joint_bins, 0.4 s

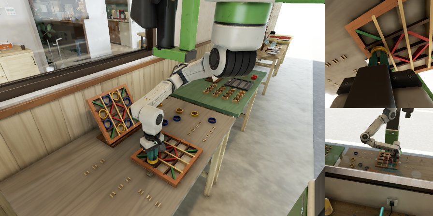R joints 42 66 -121 125 -128 81 -73, 549 124 42, 0 0 -100, -25 -97 0, 11. Torso joints 526. Base. Camera 175 571 650, 51 -70 -51, -80 -60 2

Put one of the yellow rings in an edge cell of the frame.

127 128 128 127 128 128 128 38 128 128 128 128
